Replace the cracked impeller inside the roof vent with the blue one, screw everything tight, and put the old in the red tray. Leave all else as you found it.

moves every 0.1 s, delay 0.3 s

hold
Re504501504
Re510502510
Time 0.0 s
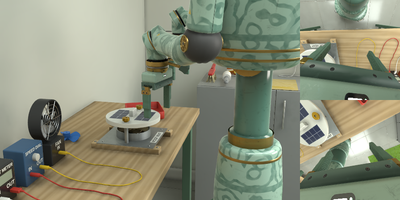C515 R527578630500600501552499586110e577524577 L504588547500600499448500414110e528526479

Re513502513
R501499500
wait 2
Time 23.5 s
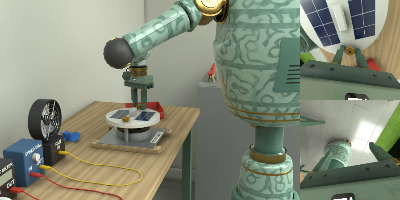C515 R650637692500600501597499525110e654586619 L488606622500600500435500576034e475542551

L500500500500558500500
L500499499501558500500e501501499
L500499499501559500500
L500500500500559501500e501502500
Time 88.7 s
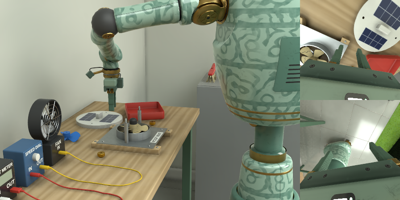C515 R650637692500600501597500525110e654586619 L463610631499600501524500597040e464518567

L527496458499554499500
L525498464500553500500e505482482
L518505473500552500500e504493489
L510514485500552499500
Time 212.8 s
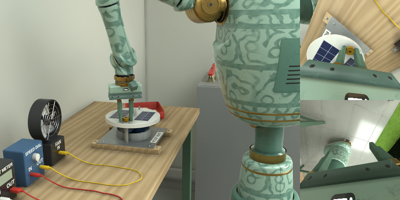C515 R650638692500600501597499525110e654587619 L477607584500600500400500494025e469483564

L499500498500558500500
L498500498500559500500
L498500498500558501500
L498500498500558501500
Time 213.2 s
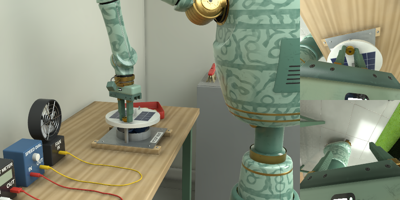C515 R651638692500600501597499525110e654587619 L477607584500600500433500574025e469481572

L500500498500558500500
L501500498500559500500
L501500498500560500500
L500500497500557500500
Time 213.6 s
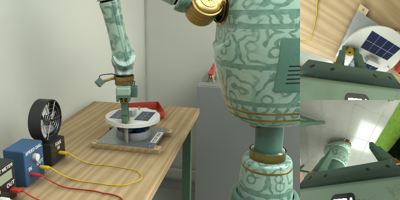C515 R650637692500600501597499525110e654587619 L476607584500600500514500599023e469480580

L499500498500536500500
hold
hold
L499499498500520500500
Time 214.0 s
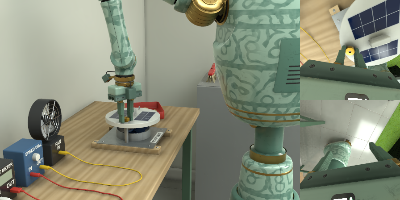C515 R651638692500600501597499525110e654587619 L477607584500600500584500555024e470480586

L499499498500537500500
L498499499500528501500
hold
hold
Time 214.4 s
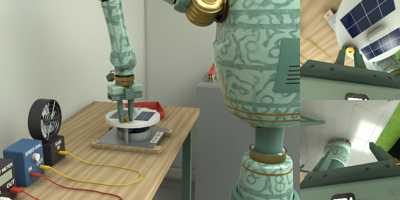C515 R650637692500600501597499525110e654587619 L477607584501600500593499536025e470480587

L499500499500501500517
hold
hold
hold
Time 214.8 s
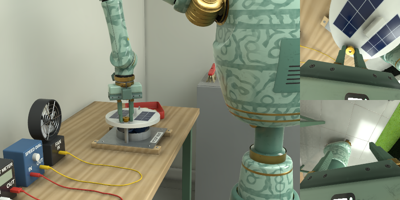C515 R650637692500600501597499525110e654587619 L477607584500600500598500520026e470480589

L500499500
Le499499495
Le498499490
Le498500488
hold
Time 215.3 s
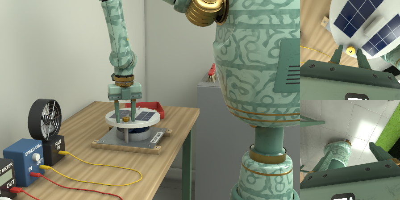C515 R650637692500600501597499525110e654587619 L476607584500600500598500519042e470480588

Le499500490
Le499500487
Le499501488
L500500500e499501490
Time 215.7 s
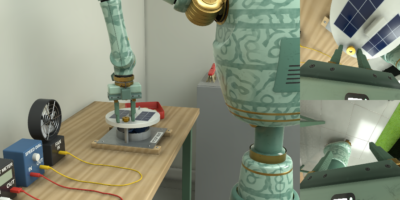C515 R650637692500600501597499525110e654586619 L476607584500600500598500519042e470480585

Le499501489
Le499501488
Le499501487
Le500502486
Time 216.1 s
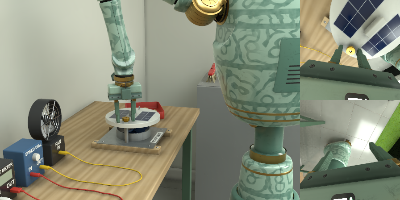C515 R650637692500600501597499525110e654586619 L476607584500600500598500520042e469480580

Le500502485
Le500503484
Le500503482
L500500500e500505481
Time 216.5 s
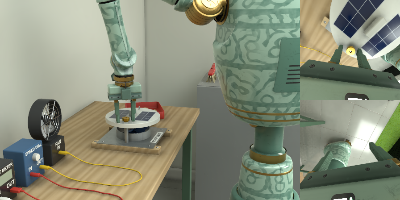C515 R650637692500600501597499525110e654587619 L476607584500600500598500520042e469481574

Le501505479
Le501506479
Le502507479
L501492501e504498485
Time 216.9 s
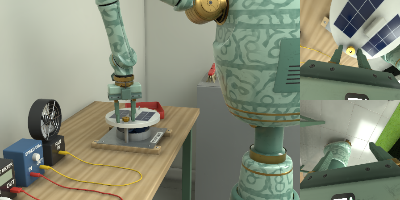C515 R650637692500600501597499525110e654587619 L476607584500600500598500520042e469483564

L501481502500497500500e508483495
L503476510500491500500
L509478523500484500500
L513485534500481500500
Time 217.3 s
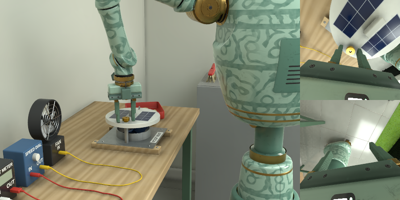C515 R650637692500600501597499525110e654587619 L477606584500600500598500520042e470483558

L516493543500480500500
L517499548500479500500
L518502549500479500500
L518505549500479500500
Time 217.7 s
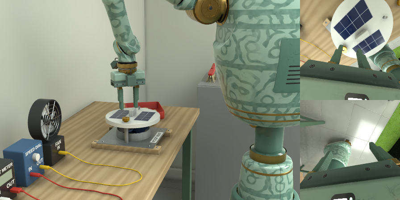C515 R651637692500600501597499525110e654587619 L481596595500600500590500543042e471481560

L518507548500479500500
L517509547500479500500
L516512547500479501500e509594515
L516518546501479501500e516578528
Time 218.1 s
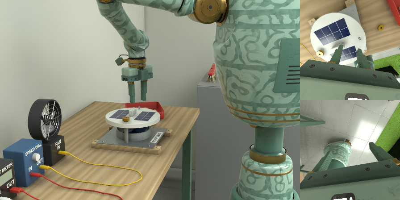C515 R650637692500600501597499525110e654587619 L488597614500600500575500566042e465498562

L517524544501480501500
L514530535500480501500
L510535525500480501500
L505533514500481501500
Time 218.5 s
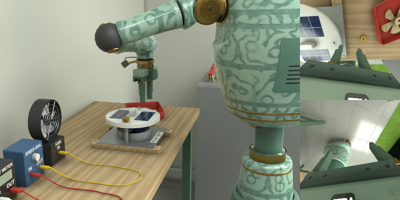C515 R650637692500600501597499525110e654587619 L496604637501600500546500589042e471542573

L502526506501483501500
L500516501501488501500
hold
hold
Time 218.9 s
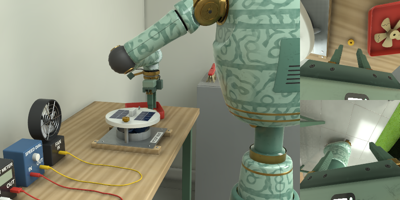C515 R650637692500600501597499525110e654587619 L500617647501600499521501598042e477553579

L500502500
L500510500
L499518499
L500520499
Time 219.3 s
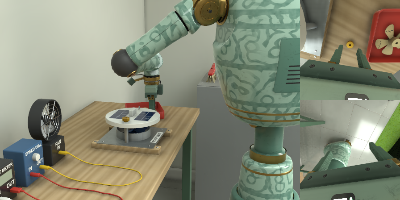C515 R650637692500600501597499525110e654587619 L500621647500600500510500599042e478555579

L500517500
L500513500
L500509500
hold
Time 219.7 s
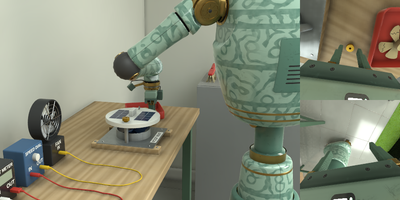C515 R650637692500600501597499525110e654587619 L500628647500600500510500599042e480558579

hold
hold
L500500500500500500460
L500500500500500500460
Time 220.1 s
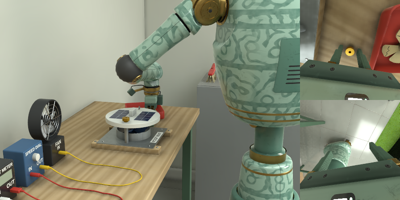C515 R650637692500600501597499525110e654587619 L500632647500600500510500599042e482560579

L501500500500500500475
hold
L500492500
L500479499e494493497
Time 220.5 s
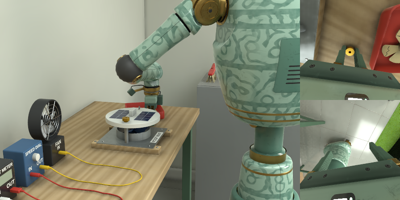C515 R650637692500600501597499525110e654587619 L500632647500600500510500599025e482560580

L500469499500490500500
L500466499500472500500
L499467499500458500500
L499469498499449500500
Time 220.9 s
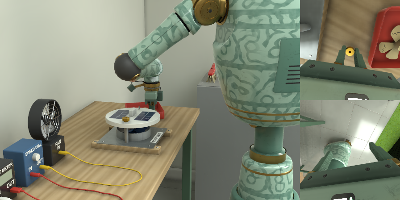C515 R650637692500600501597499525110e654587619 L500624647500600500504500600025e479557579

L499470498499445499500
L499471497500444499500
L498472496499443500500e491484499
L497472495499443500500e491483498
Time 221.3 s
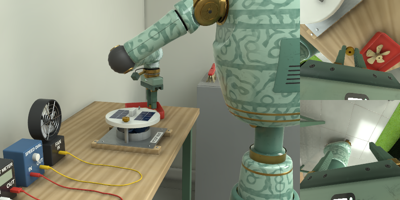C515 R650637692500600501597499525110e654587619 L499612647500600500445499584025e476552579

L496477490500443499500e490479492
L492485483500443499500e490476486
L490494477499444499500
L489500475499444500500
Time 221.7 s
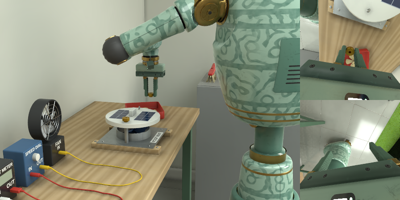C515 R650638692500600501597499525110e654587619 L498598644500600501400500502025e470541577

L488502474500444500500
L488503474500444500500
L488503474500444500500
L488503474500443499500
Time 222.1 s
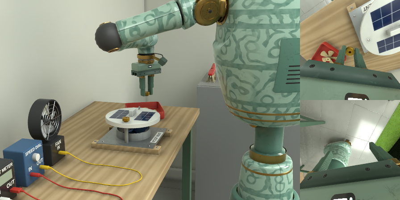C515 R650637692500600501597499525110e654587619 L494597635500600500426500433025e467532570

L490504480500448499500
L495507488499456500500
L498507495499469500500
L499503499500486500500
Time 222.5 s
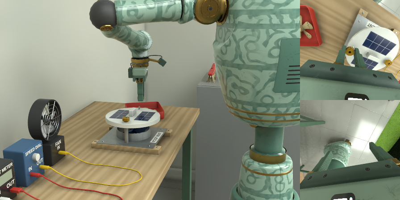C515 R650637692500600501597499525110e654587619 L488599623500600501510501401025e465512562

hold
hold
L501503500500494500500
L501507500500489500500
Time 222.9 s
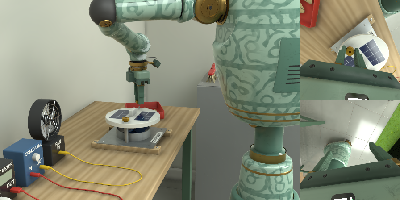C515 R650637692500600501597499525110e654587619 L488601622500600500538500407025e465512562

L500507500500492500500
L500504500
L501503499
L501503499
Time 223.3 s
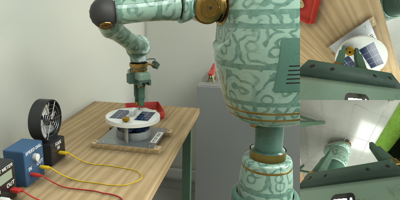C515 R650637692500600501597499525110e654587619 L488604622500600500547500412025e465514562

hold
L500500500
hold
hold
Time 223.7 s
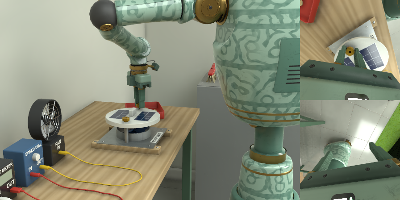C515 R650637692500600501597499525110e654587619 L488605621500600500548500412025e465515562

L500502500
L500504500500504500500
L500502499500524500500
L500501499500547500500
L500501499500557500500
L500501499501558500500
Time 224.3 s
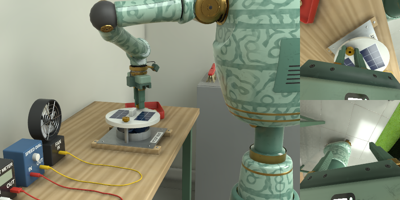C515 R650637692500600501597499525110e654587619 L488606622500600500545500411025e465516563

L500501499501559500500
L500501499501559500500
L500501499501558500500
L500501499501559500500
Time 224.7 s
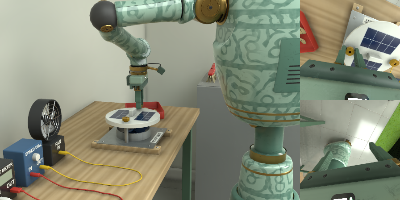C515 R650637692500600501597499525110e654587619 L488606621500600500459500409025e465515562

L500501500500559500500
L500501500500558500500
L500501500500558500500
L500501500500559500500
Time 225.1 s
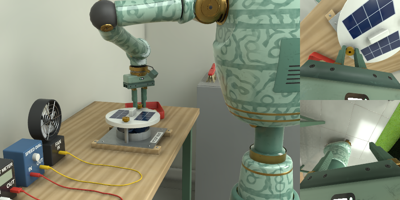C515 R650637692500600501597499525110e654587619 L488606621500600500403500475025e465515562

L500501500501559500500
L500501500501559500500
L500501500500559500500
L500501500500559500500
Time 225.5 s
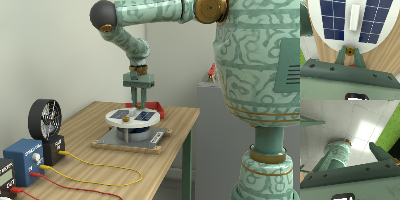C515 R650637692500600501597499525110e654587619 L487606621500600500419500559025e465515562

L500501500501559500500
L501501500501558500500
L501501500501558500500
L501501500501559500500
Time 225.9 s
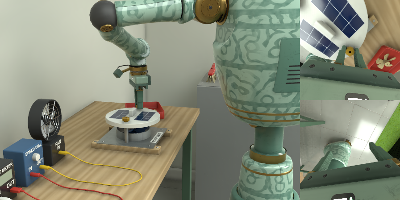C515 R650637692500600501597499525110e654587619 L487606621500600500496500600025e465516563

L501501500501559500500
L501501500501559500500
L501501500500559500500
L501501499500559500500
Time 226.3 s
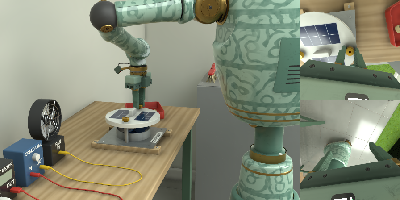C515 R650637692500600501597499525110e654587619 L487606622500600500567500575025e465516563

L501501499501558500500
L501501499500554500500
L501501499500534500500
L500501499500512500500
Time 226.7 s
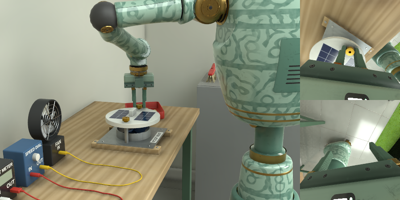C515 R650637692500600501597499525110e654587619 L488606622499600500599501484025e465516563

hold
hold
L500501499500475500510
L500501499500450500509
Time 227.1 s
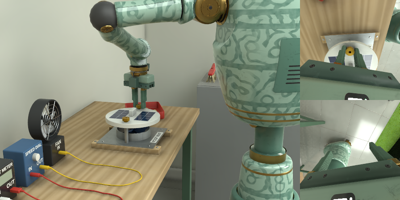C515 R650637692500600501597499525110e654587619 L488606622500600500584501445025e465516563

L500500499500441500500
L500499500500442499500
L500499500500442499500
L500500499499441500500
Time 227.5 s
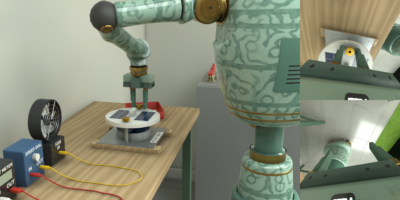C515 R650637692500600501597499525110e654587619 L488606622500600500598501479034e465516562

L500500499499442500500
L500499500500442500500
L500499500500441500500
L500500500500441500500
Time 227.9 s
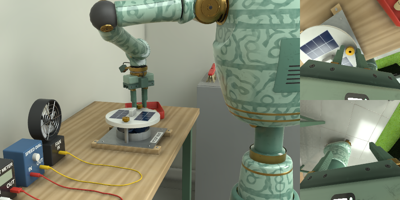C515 R650637692500600501597499525110e654587619 L488606621500600500570500571034e465516562

L500500500499442500500
L500500500499442500500
L500499500500442500500
L501499500500441500500
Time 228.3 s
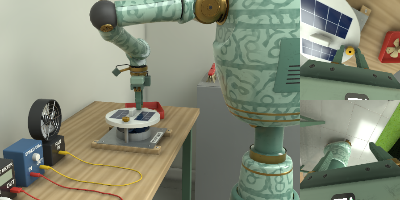C515 R650637692500600501597499525110e654587619 L487606621500600501500499600034e465515562

L501500499500441500500
L500500500500442500500
L500500500499442499500
L500499500500442499500
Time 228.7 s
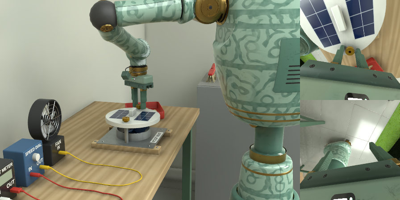C515 R650637692500600501597499525110e654587619 L487606621500600500422500563034e465516562

L500499500500442500500
L501500499500442500500
L501500500500441500500
L500499500499441500500
